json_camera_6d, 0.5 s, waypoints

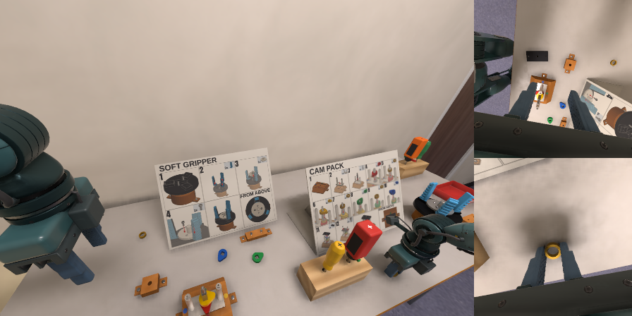R 488 350 532, 1 85 53, 96 -15 22, 23. L -238 160 278, 0 85 53, -29 -51 81, 50. Base. Head -8 32. Camera 592, 0 -85 -53
{"right": {"position": [0.488, 0.350, 0.532], "rotation": [-0.268, -0.511, 0.816, 0.963, -0.148, 0.224], "gripper": 0.023}, "left": {"position": [-0.238, 0.160, 0.278], "rotation": [-0.957, 0.157, -0.245, -0.291, -0.510, 0.809], "gripper": 0.050}, "base": [0.000, 0.000, 0.000], "head": [-0.139, 0.557]}

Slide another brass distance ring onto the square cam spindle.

{"right": {"position": [0.433, 0.206, 0.433], "rotation": [-0.543, -0.443, 0.714, 0.840, -0.293, 0.457], "gripper": 0.017}, "left": {"position": [-0.238, 0.160, 0.278], "rotation": [-0.957, 0.157, -0.245, -0.291, -0.510, 0.809], "gripper": 0.050}, "base": [0.000, 0.000, 0.000], "head": [-0.139, 0.560]}
